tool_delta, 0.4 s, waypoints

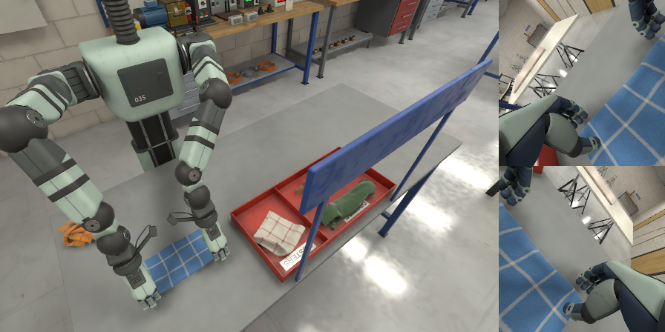R -276 734 240, -9 99 13, 57 16 -80, 34, tips 13 16 104, 18 63 105, 3 63 105, -10 63 102. L -120 735 353, -10 99 12, -57 -15 81, 34, tips 12 -16 105, 18 -63 105, 4 -63 105, -11 -63 102. Base. Camera 770, -1 72 69, 100 1 0

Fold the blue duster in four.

R498491476493499491499t500499500i500500500m500500500r500500500 L500511475506498510500t500501500i500500499m500499500r500500499 B500500500
